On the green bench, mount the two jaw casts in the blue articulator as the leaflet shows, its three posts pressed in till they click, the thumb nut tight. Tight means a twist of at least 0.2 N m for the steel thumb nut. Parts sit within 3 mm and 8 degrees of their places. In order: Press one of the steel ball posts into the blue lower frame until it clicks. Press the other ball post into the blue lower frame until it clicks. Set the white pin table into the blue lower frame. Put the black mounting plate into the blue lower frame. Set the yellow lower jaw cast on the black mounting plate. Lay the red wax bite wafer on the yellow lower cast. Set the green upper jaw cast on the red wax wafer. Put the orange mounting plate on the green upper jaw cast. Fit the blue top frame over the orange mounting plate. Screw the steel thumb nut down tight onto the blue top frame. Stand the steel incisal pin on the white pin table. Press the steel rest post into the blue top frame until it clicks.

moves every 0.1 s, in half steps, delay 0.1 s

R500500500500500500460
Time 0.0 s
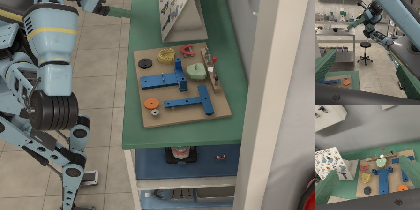C545 R469639499576549543531530410110e428665419 L458637596487507401403518515110e441705664

R511512507498500501460
R529530519496500500460
R546548532495498498500
R558558540495498498500
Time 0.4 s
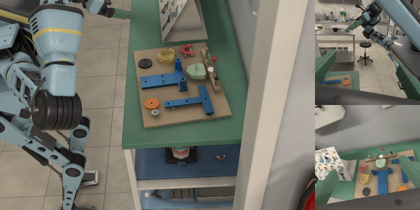C545 R475645503576550542531528409103e431667420 L458637596487507401403518515110e441705664

R564566545493498498460
R564568547491498499460
R564566545493498498460
R564566545493500498464
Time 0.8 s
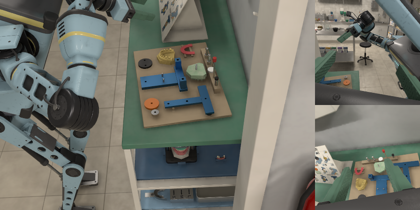C545 R489659513576552540533523408046e439674427 L458637596487507401403518514110e441705664

R564566545492500496500
R564568547492498496500
R565568544493498498500
R565566544493500498500
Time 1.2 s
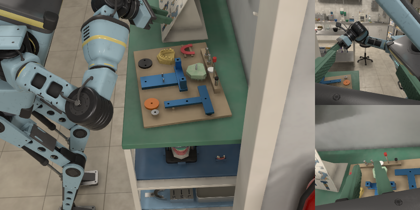C545 R503674523576553537534517407024e447681435 L458637596487507401403518514110e441705664

R565566544492500496500
R565568544491498499500
R565566544491498499500
R565566544493498498500
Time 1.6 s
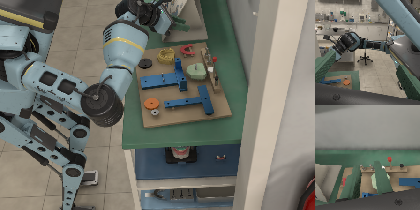C545 R519690534576555534535510407024e453688445 L458637596487507401403518515110e441705664

R565566544492498496500
R565566542492500496500
R558568540492500496500
R549572533493498498500
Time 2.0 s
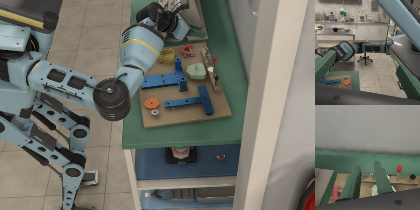C545 R532705543577555532536503407024e458694456 L458637596487507401403518514110e441705664

R536574523495498498500
R525578514497500499500
R514570510497500499500
R508552504
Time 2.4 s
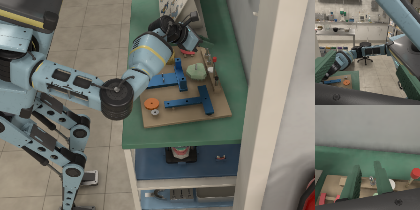C545 R537719546577556531536501407024e458701461 L458637596487507401403518514110e441705664

R503532501
R500514500
hold
hold
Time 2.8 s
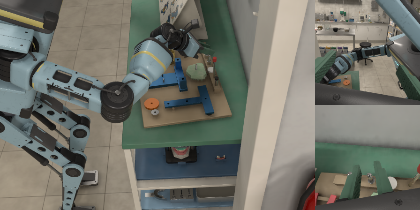C545 R537723546577555531536500407024e458703461 L458637596487507401403518514110e441705664

R501522502
R503544501499502503500
R503548501
R501536502
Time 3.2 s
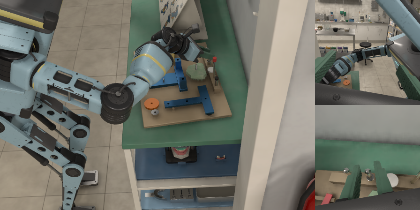C545 R538730547577556530536500407024e457706463 L458637596487507401403518514110e441705664

R500532500
R500526500
R500516500
R499508498
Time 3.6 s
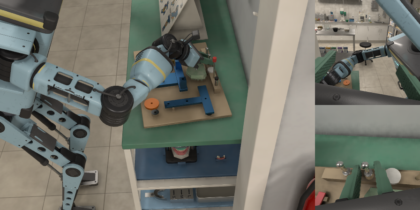C545 R538736547577556530536500407024e456709463 L458637596487507401403518515110e441705664

hold
R500500500
R500500500500500500476
hold
R500500500
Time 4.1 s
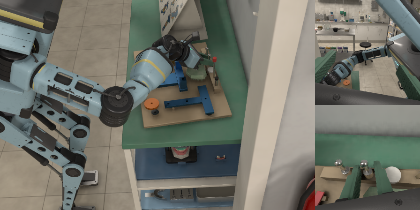C545 R538736547577556530536500407016e456709463 L458637596487507401403518515110e441705664

hold
hold
hold
R500480500
R497460499
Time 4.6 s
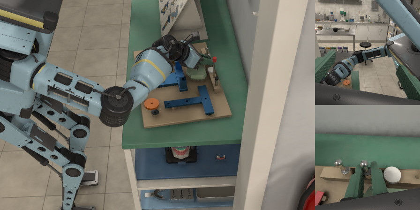C545 R538735547577556530536500407014e456708463 L458638596487507401403518515110e441705664

R489442489
R478438476500502500500
R461444459500506500500
R447460445500508500500
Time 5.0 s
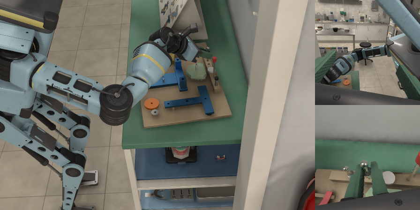C545 R534724543578556529534500406014e456703457 L458637597487507401403518514110e441705664

R438476436500508500500
R434490433500508500500
R434502433500510500500
R440512435499510503500
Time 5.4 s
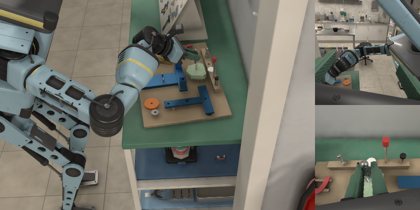C545 R521719529579556524529500404014e449702442 L458637596487507401403518514110e441705664

R454522451499506503500
R469524469500504500500
R484520485
hold
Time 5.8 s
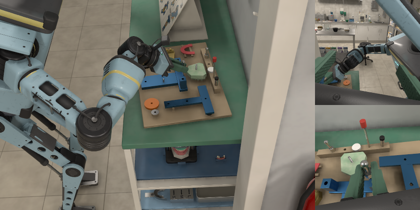C545 R512723520580556520524500403014e443704435 L458637596487507401403518514110e441705664

hold
hold
R500504500499500503500
R501506497
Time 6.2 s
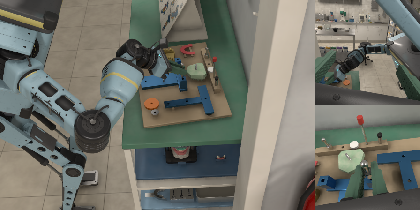C545 R512724519580557520524500403014e443704435 L458637596487507401403518515110e441705664

R502508499
R502508499
R500508500
R500508500
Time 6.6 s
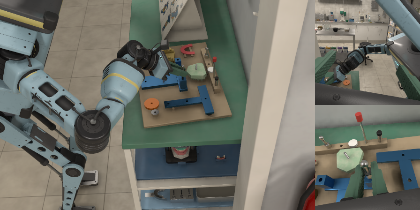C545 R512726519580557520524500403014e442705435 L458637596487507401403518514110e441705664

hold
hold
hold
R500508500
R500516500
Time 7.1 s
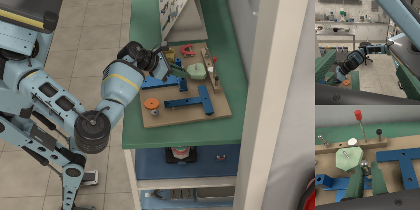C545 R512727519580557520524500403014e442705435 L458637596487507401403518514110e441705664

R500520500
R500520500
R498520501
R497524499
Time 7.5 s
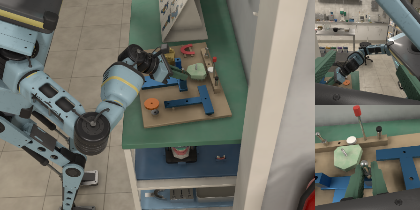C545 R512729519581556520524500403014e441707435 L458637596487507401403518515110e441705664

R497526499
hold
hold
R500508500
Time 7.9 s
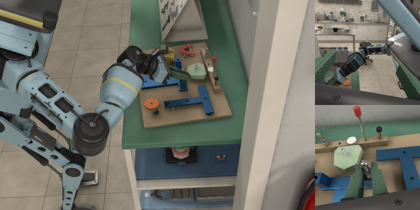C545 R512729519581555520524500403014e441707435 L458637597487507401403518514110e441705664

R500494500
R500492500
hold
hold
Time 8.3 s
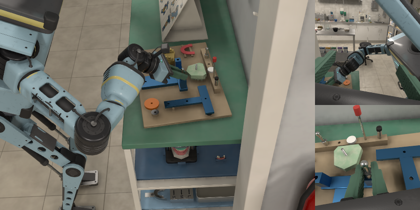C545 R512729519579557520524500403014e442706436 L458637596487507401403518515110e441705664

hold
R500498500
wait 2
R500502500
R500504500
hold
